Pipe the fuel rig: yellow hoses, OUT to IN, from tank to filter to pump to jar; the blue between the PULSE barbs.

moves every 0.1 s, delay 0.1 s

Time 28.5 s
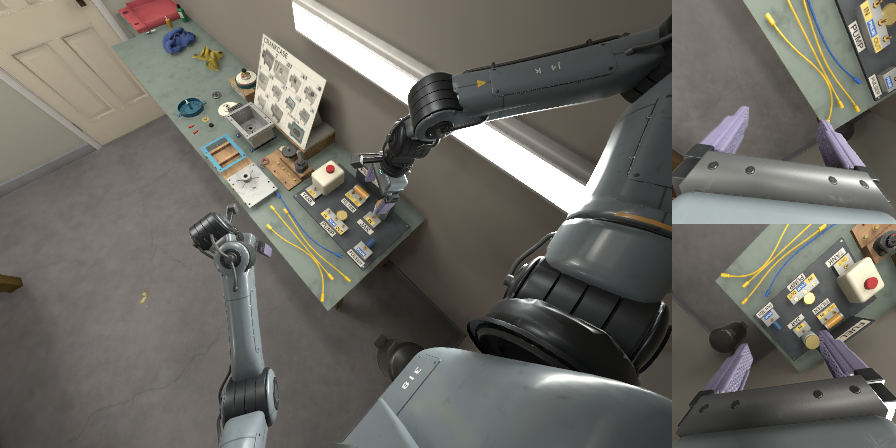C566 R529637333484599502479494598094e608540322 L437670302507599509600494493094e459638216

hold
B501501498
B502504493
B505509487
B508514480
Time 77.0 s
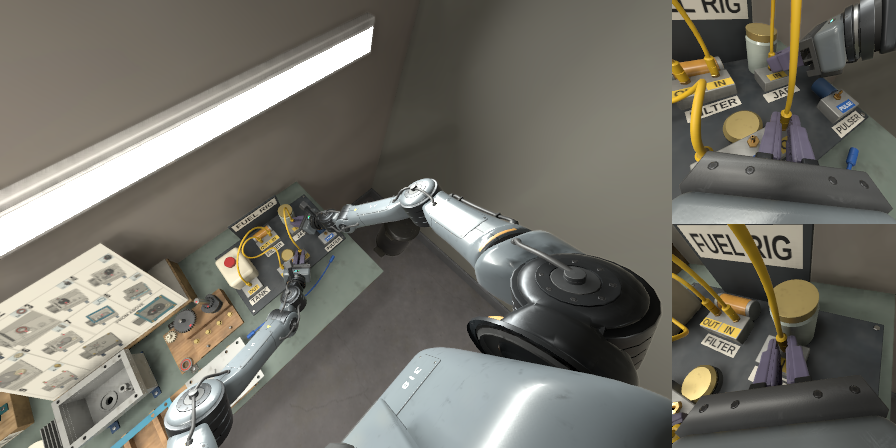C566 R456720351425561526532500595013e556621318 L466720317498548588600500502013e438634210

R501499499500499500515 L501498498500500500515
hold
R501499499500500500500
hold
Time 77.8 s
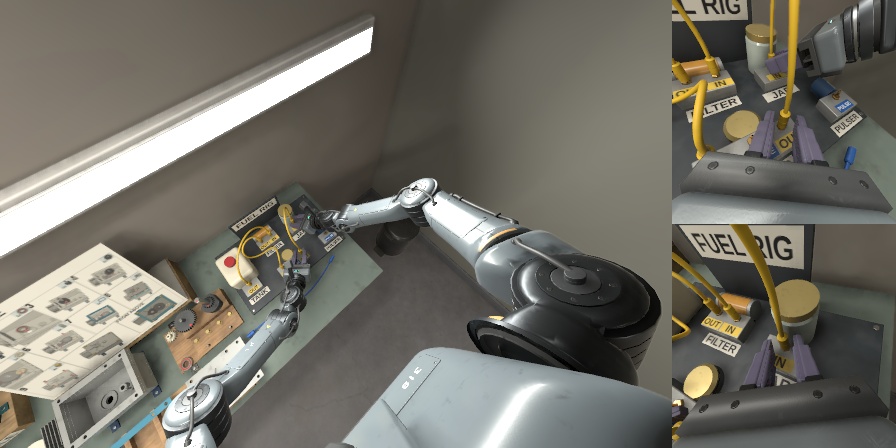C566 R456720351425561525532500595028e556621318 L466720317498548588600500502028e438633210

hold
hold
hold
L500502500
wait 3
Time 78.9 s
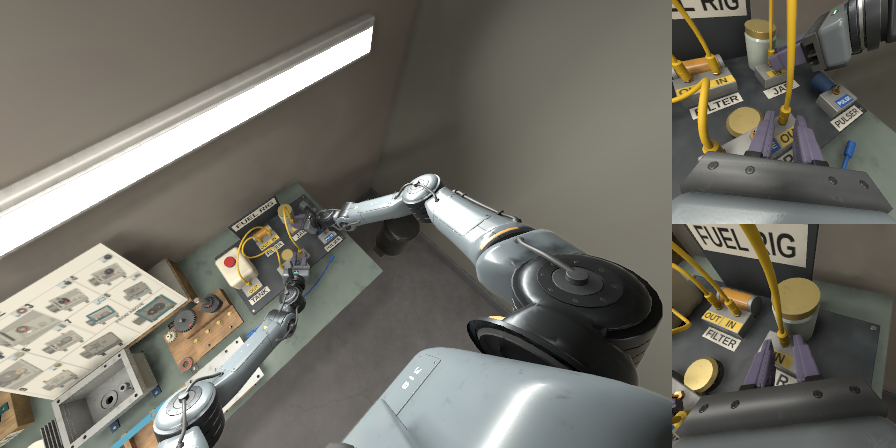C566 R458719350427564523528496596028e558619320 L466719314499552585600502500028e435632209

R523496485507489487500 L495495472485506506500
R524497482507489487500 L492497470485506506500
R525498480507489486500 L489499469485507505500
R524500479507489486500 L486501468485507505500
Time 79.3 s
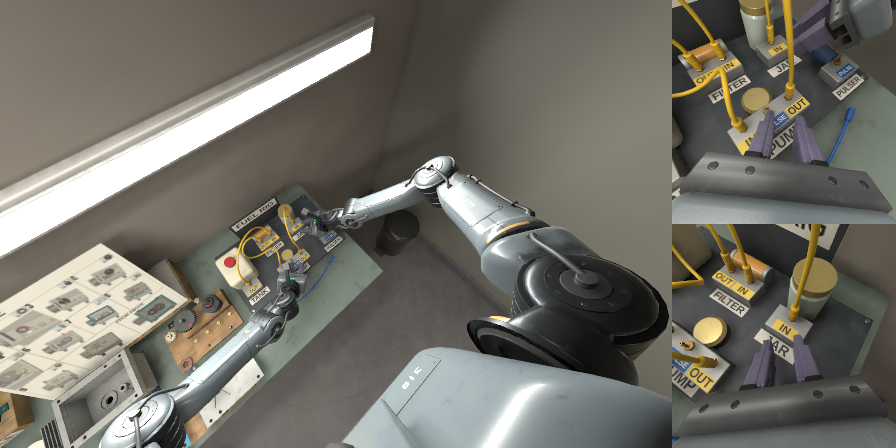C566 R469718343437575520510482598028e563611326 L463717302501570572599510490028e422624206

R521500480507489486500e499483508 L482502468485506506500
R519501479506489486500 L480504468484506506500
R517501479506489486500 L479504468484506506500
R516503480506489485500 L478504469485506506500
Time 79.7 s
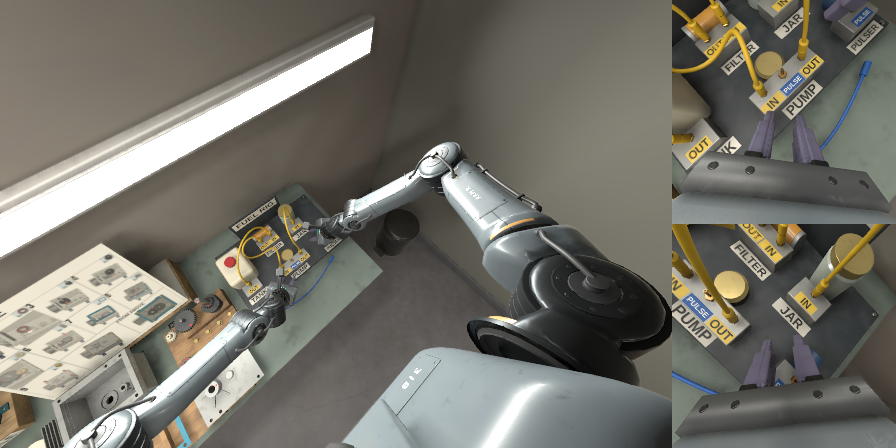C566 R478718334451585519488472595028e564604329 L455719288500584554596515477028e413616203

R514503482506489485500 L478505468485506506500
R513504483506489486500 L477505469485506506500e492486503
R513504484506490486500 L478505470485507505500
R513504485506490485500 L478504471485506506500
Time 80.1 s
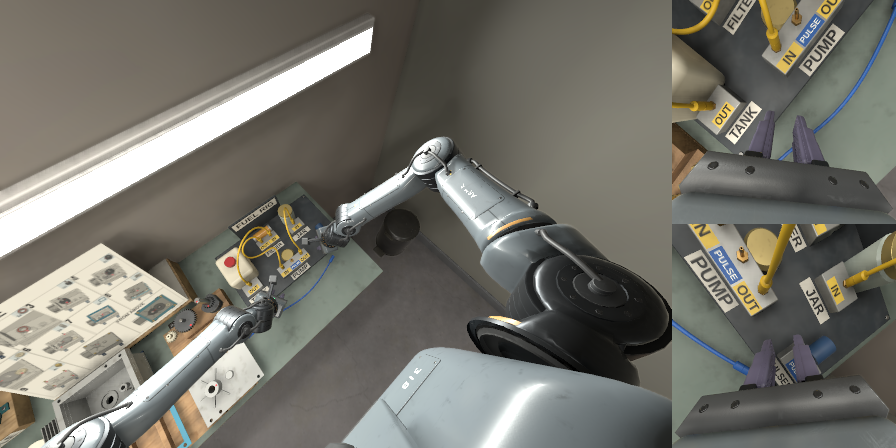C566 R484720326467592521466468588028e559601330 L446720274496594535592517465028e408610202

R511504487506489485500 L479503471485506506500
R511504488506489486500 L481503472485506506500
R511504489506490486500 L481503473485506506500
R511503490506490485500 L483502473484507506500
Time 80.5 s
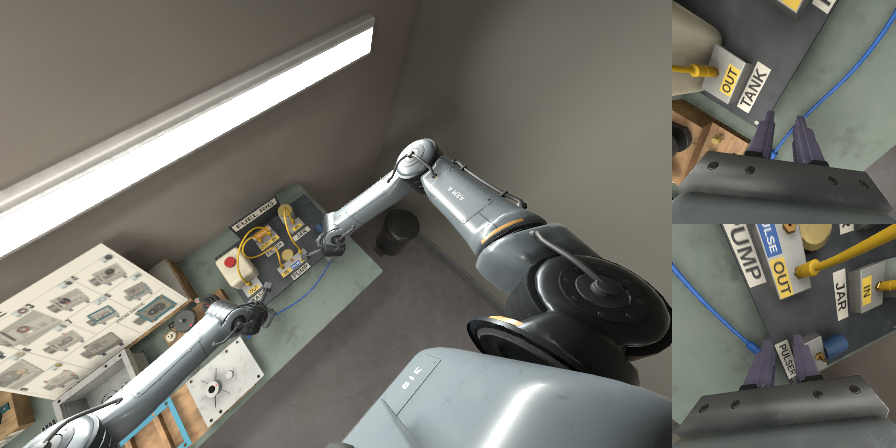C566 R490721320484595525445470578028e550601329 L436721261490598514586516452028e407606204

R509502491506489485500 L483501475485507507500
R509502492506489485500 L484501478485506507500
R509502493506490485500 L486502479485506506500
R508501493505490485500 L487501481485506506500
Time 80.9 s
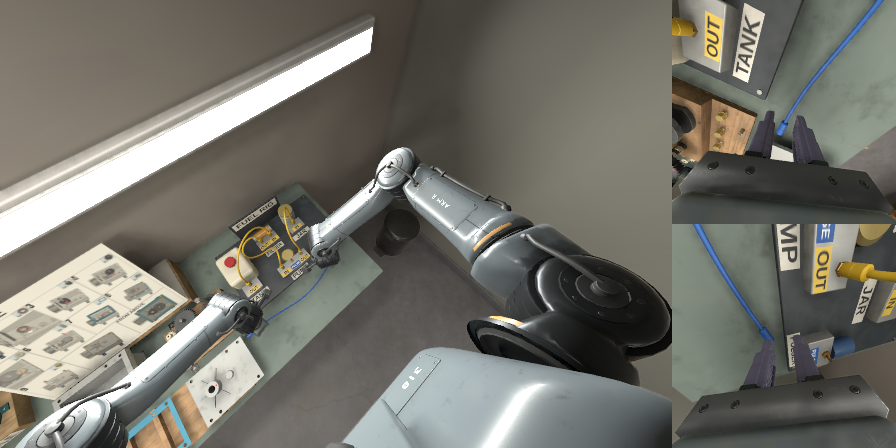C566 R494722316501594533427478565028e539603325 L429722250480598493580512441028e409605209

R506501494505489485500 L488501483485506507500
R506501496506489486500 L490501485485507507500
R506501497506490486500 L493502488485507507500
R504501499505491487500 L494502491486506506500
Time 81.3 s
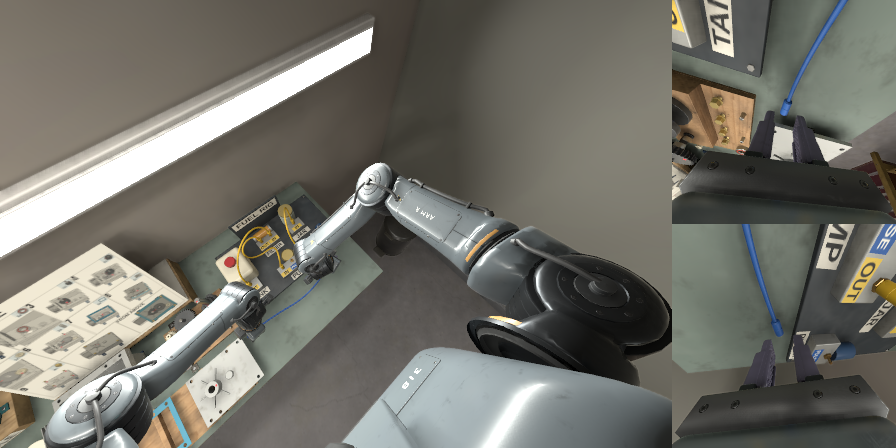C566 R497723314515589542414490550028e528606317 L424723243469591474572505431028e416607217

R502501500503493490500 L496501496490504505500
R501501501502495493500 L498501498493503503500
L500501499
L500500499499500501500
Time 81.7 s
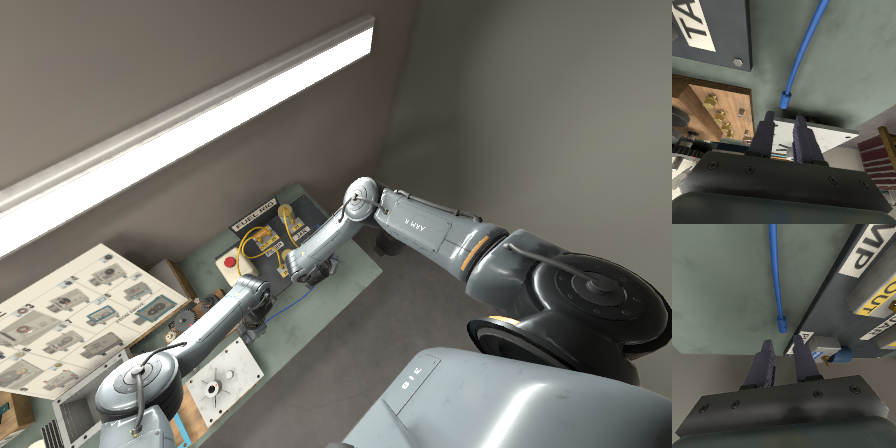C566 R498723314522585548409501541028e521609311 L423723241462585463568499427028e425610224

hold
hold
hold
hold
hold
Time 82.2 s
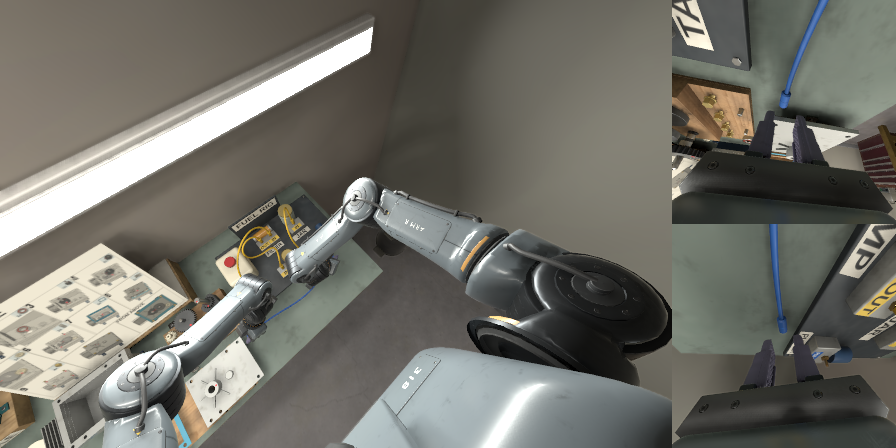C566 R498723314522585548409501541028e520609310 L422723241461584463568499427028e425611225

L500499500
hold
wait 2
R500506500501503500500 L500506501
R500511501501505500500 L499511501
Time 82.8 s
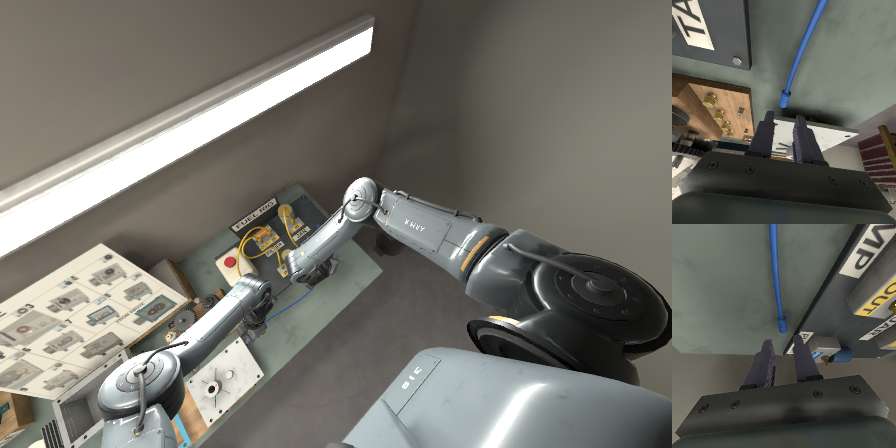C566 R498723314522585548409500541028e520609310 L422723241461584463568499427028e425610225

R501515500500505500500 L500515500
R500516500500503500500 L500516500
R500513500 L500513500
R500509500 L500509500
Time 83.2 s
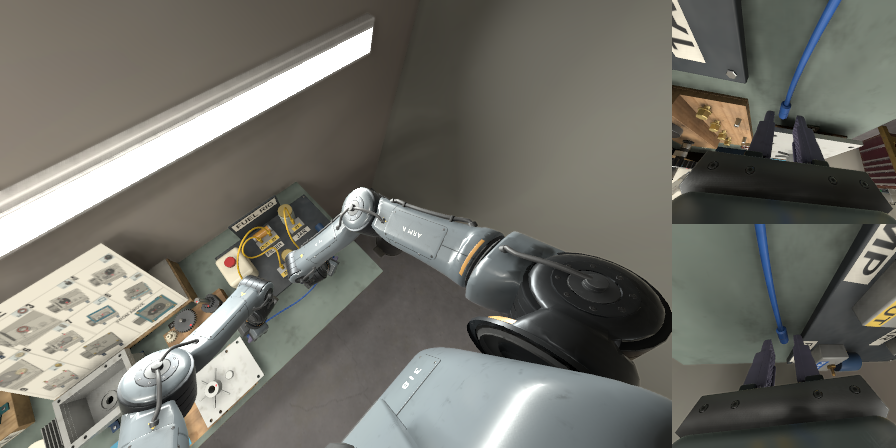C566 R498729314526585547412500547028e519613306 L422729241461584463568499427028e429614225

R500504500500500500500
L500501501
hold
R500500500500500500472 L500501500500501500472
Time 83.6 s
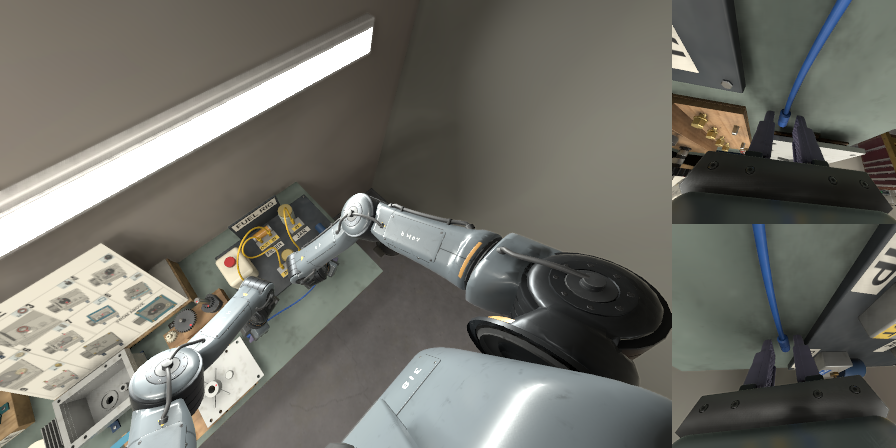C566 R498732314526585547412500548028e519615304 L422731241461584463568499427028e431616225

hold
L500500500
hold
hold
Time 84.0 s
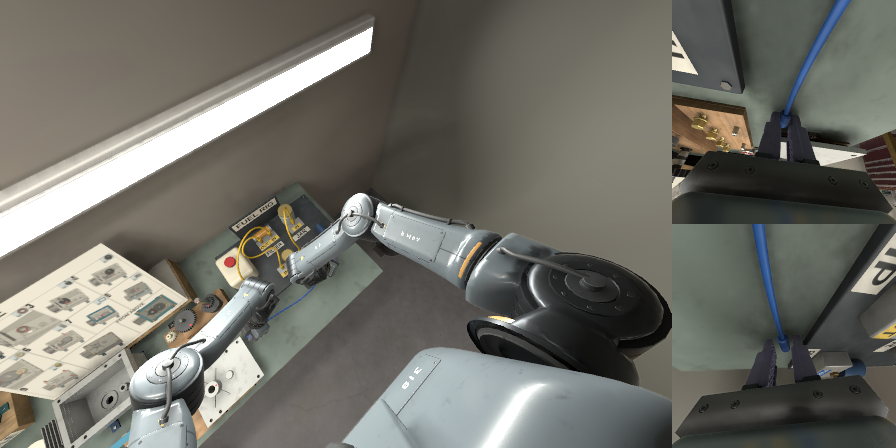C566 R498732314526584547412500548017e519615304 L422731241461584463567499426013e431616225

hold
hold
hold
R500499500499501502500 L500497500502498500500
R499497500498503504500 L501494501504497499500
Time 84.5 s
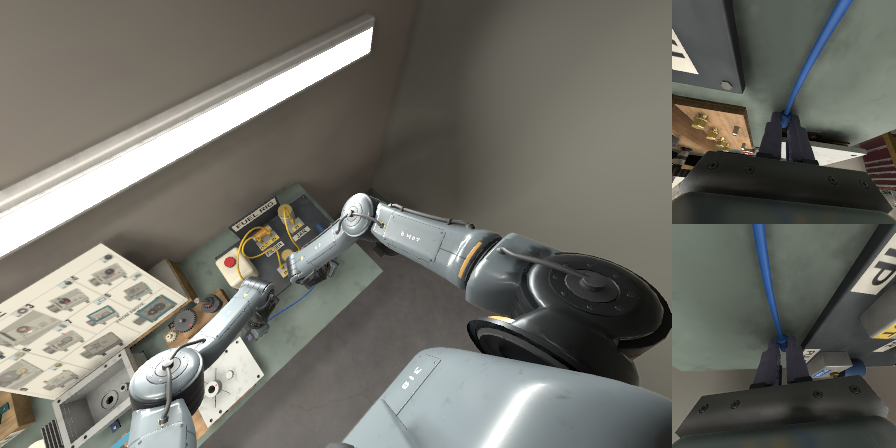C566 R498731314525585547412500548013e519615304 L422731241461584463568499426013e431616225

R499493501496504506500 L502490503508496498500
R499490501495505509500 L504486505511494498500
R499489502494507512500 L506482509513492497500
R500488503493509514500 L510480512515491496500
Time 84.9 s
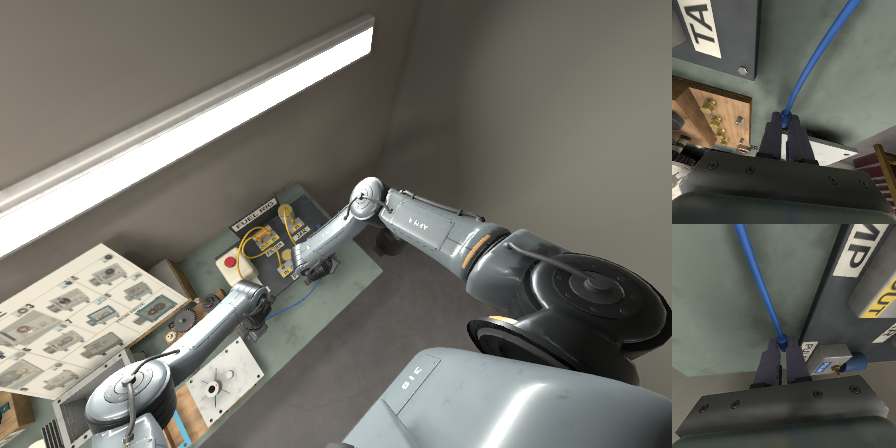C566 R497728314518590540416493554013e524611312 L424726243466590472573507432013e422611221

R500488505492509515500 L513481515516491496500
R499490506492508515500 L516484517516491497500
R499491507492508515500 L519487520516491497500
R498492507492509515500 L520489522516490496500
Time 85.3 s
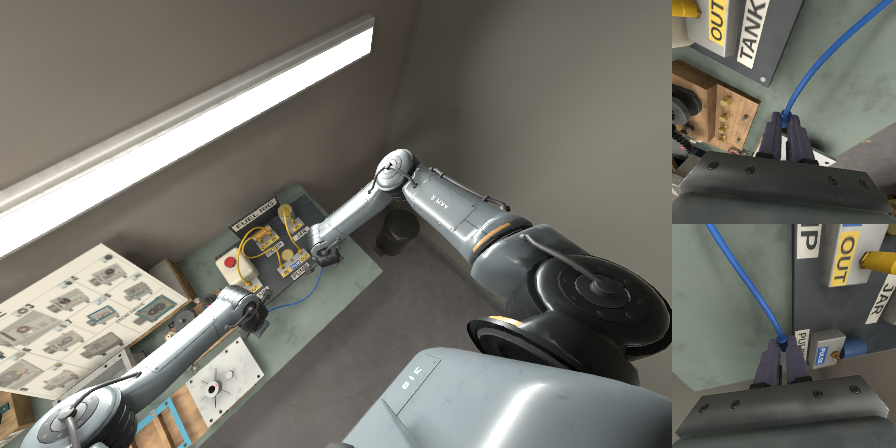C566 R497723316502596528427482566013e539603324 L430718250473596491582518446013e412605214

R498493509492509515500 L521491525516491496500
R497494509492508515500 L522493527516491496500
R497494510492508515500 L524495530517491496500
R497494510492509515500 L524496533517491496500
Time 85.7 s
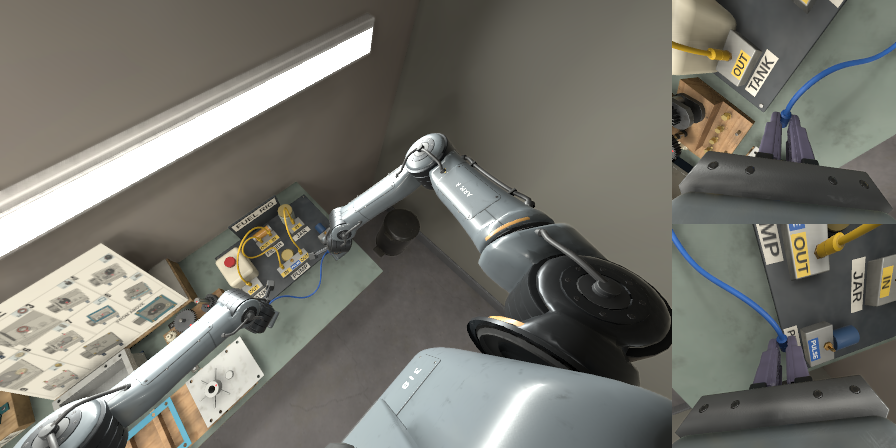C566 R496720320483597517441476577013e555599331 L439714262479597511590524464013e409605210

R497494510492509514500 L524497534516491496500
R497494511492508514500 L523497536516491497500
R497493512491508515500 L520497537516491497500
R498492512492509515500 L518497537517491496500
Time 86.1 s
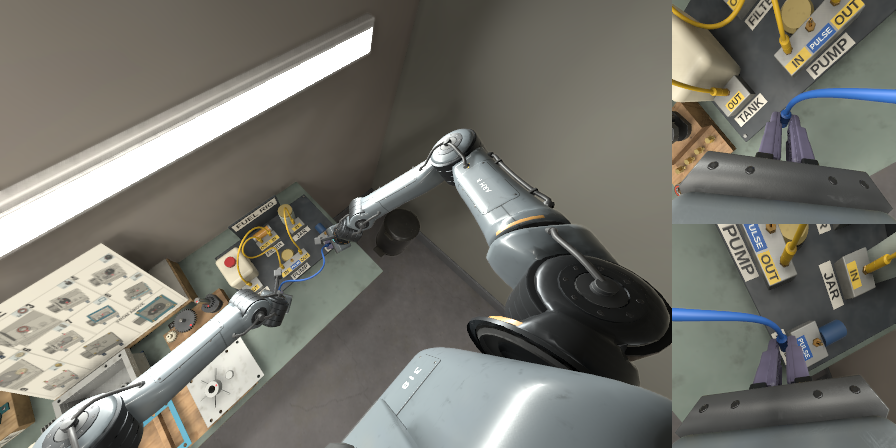C566 R494717325464593509458475587013e569597332 L450713277481593532595525484013e412608210

R497492513492509515500 L515497536517491496500
R497493513492508515500 L513497534516491496500
R498492515492508515500 L510496533516491497500
R498492514492509514500 L507497530517491497500
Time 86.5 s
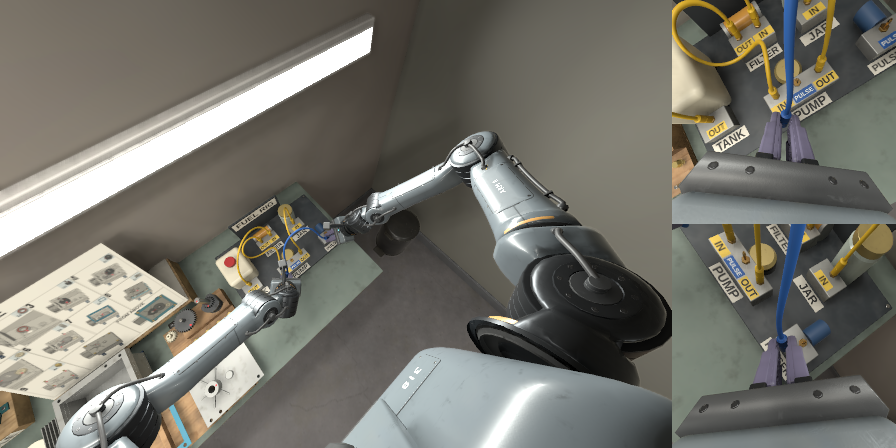C566 R493714331444583504475479595013e580598331 L456711293480584551598521504013e416612213

R497493514492509514500 L503498526517491496500
R497495513492509515500 L501498523516491496500
R497496512492509515500 L498498519516491497500
R498498511492508514500 L496499515516491497500
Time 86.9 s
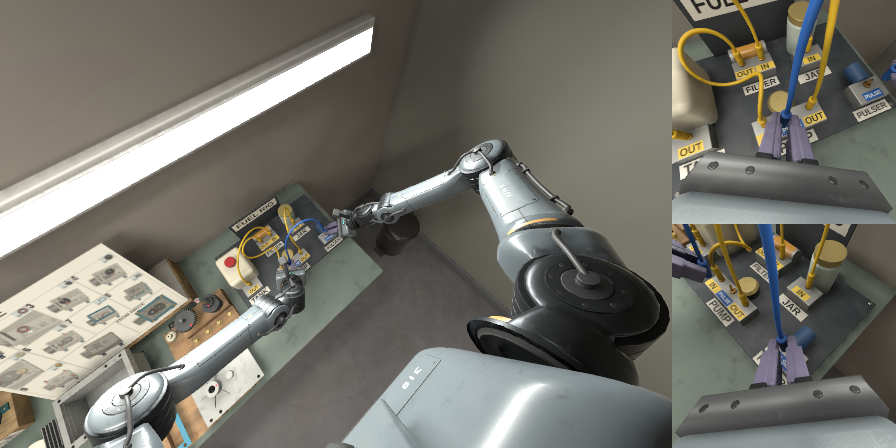C566 R492711337428569503492488599013e587601328 L458710304476570567597512522013e421614216

R498499508493507512500 L495501510515492497500
R499500505494507510500 L496502507513493497500
R500501503496505507500 L498502504509495498500e511511499
R500501501497503505500 L498502502505497499500e507510495
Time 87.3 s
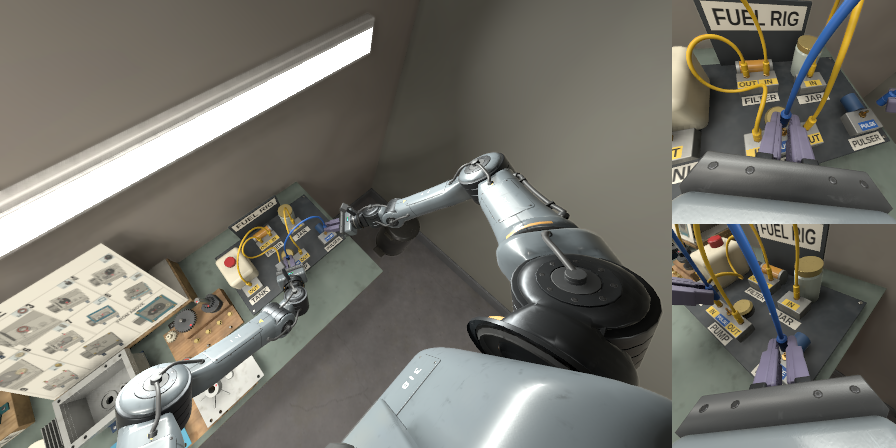C566 R492711340418557505504498600013e589607325 L456711308471556577594502535013e426618219

R499501501
L500500500501500500500
hold
hold
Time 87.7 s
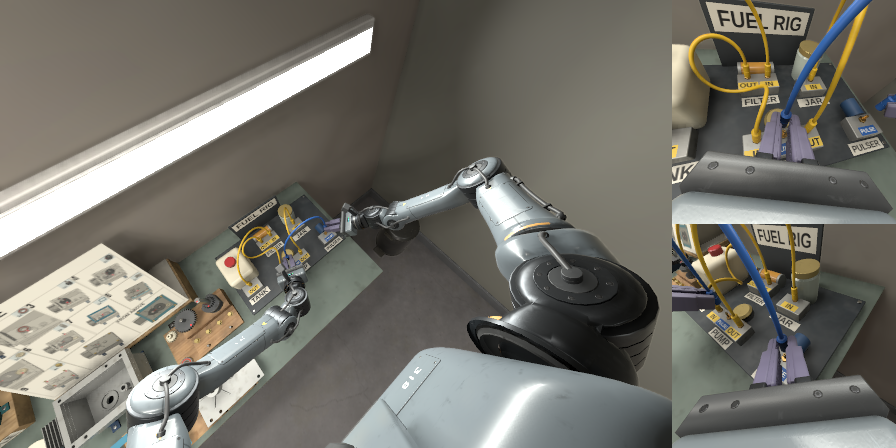C566 R491711341416554505506500600013e589609324 L456711309470554579593500536013e428621218

hold
hold
R500504499 L501504500
R499508497 L502509501
R499511496 L504512501
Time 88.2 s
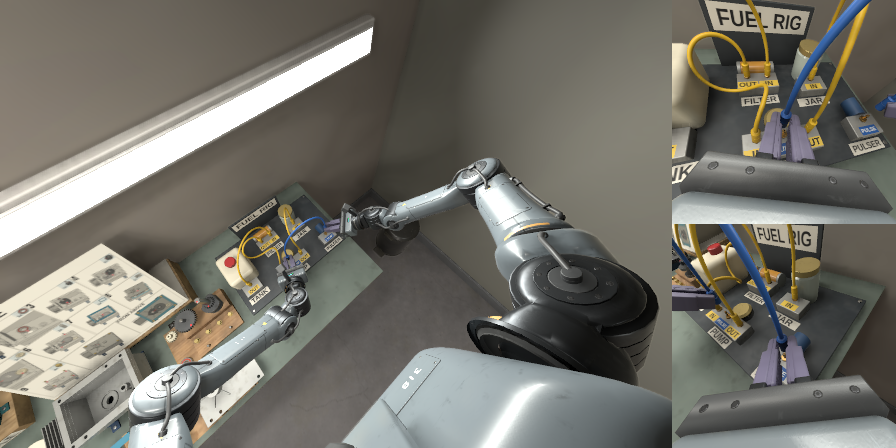C566 R491712340416554505506500600013e588610324 L456713309470554579593500536013e429621218

R500511498 L503512501e510511496
R500510499 L502510501e509512494
R500509499 L501509499e507509495
R500507500 L500506500e505506498
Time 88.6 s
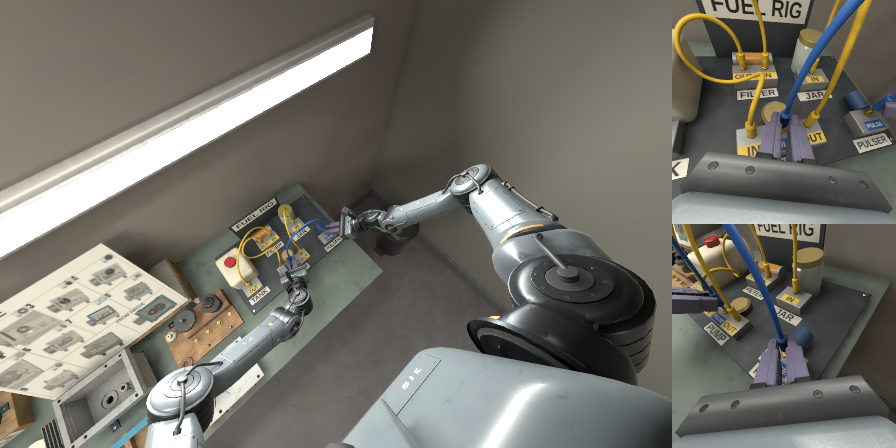C566 R491717339416554505506500600013e586613322 L457718309470554578593500536013e433625217

R500504501 L499505500
R500503500
R500503500
hold
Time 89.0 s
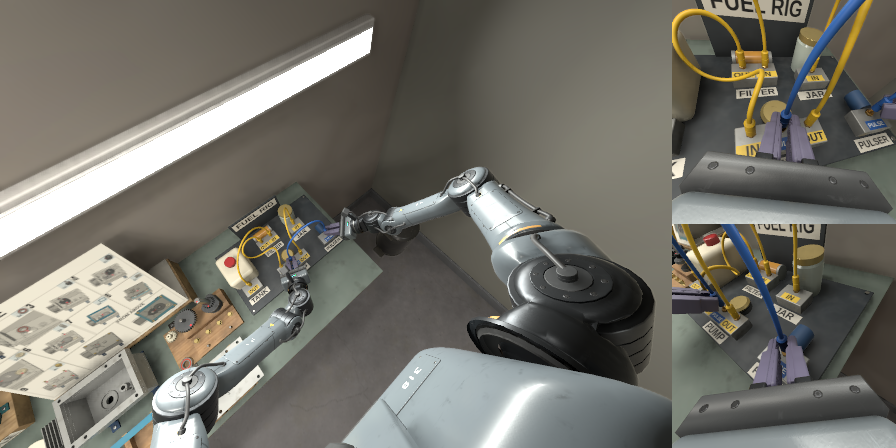C566 R491718339416553505506500600013e585615321 L457718309470553579593500536013e434627216

hold
R501508500 L500509498
R502514500 L500514498
R503517500 L500517497
R503519499 L500520496e512511495
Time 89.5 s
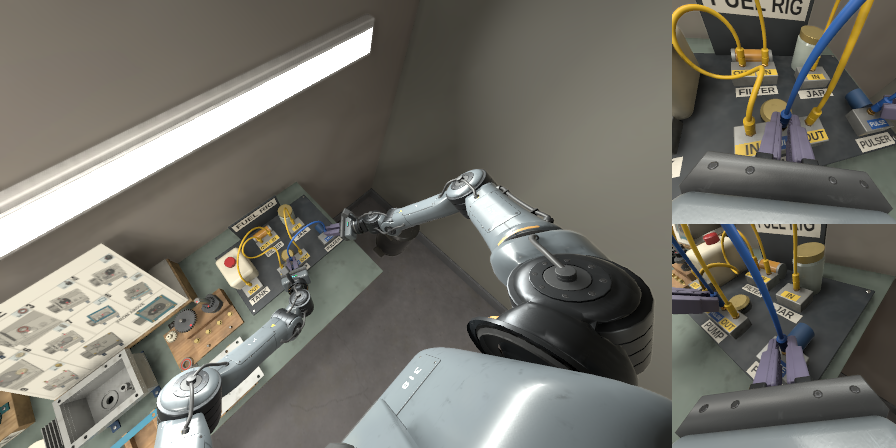C566 R491719339415552504505500600013e584616320 L457720309469552580593499537013e436628216

R503519499 L500519496
hold
hold
R502507500 L500507497
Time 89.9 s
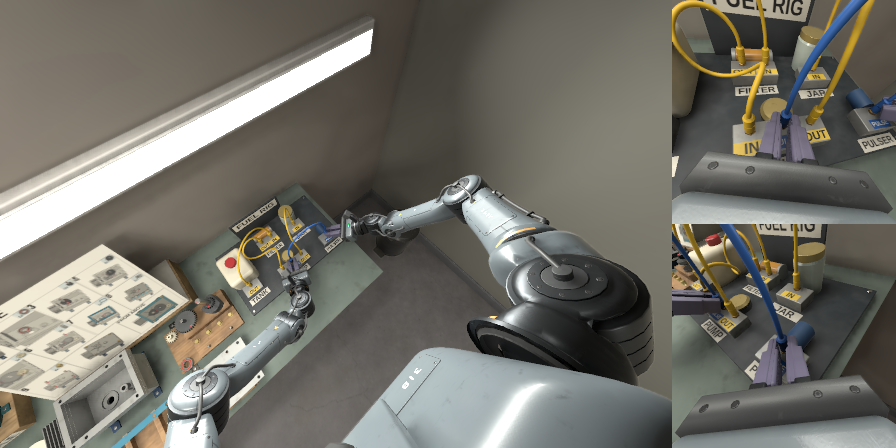C566 R491721339414550504505500600013e583619318 L457721309469550581593499537013e439630215

R501500500 L499500499
R500498500 L499498499
hold
hold
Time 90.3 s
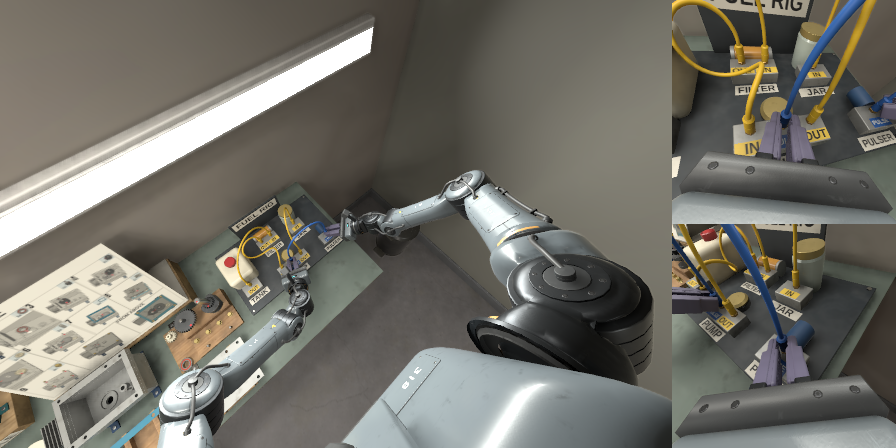C566 R491720339416554505506500600013e584616320 L457721309470553579593500536013e436629215

hold
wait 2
R500498500500500500515 L499498500500499500515
hold
hold
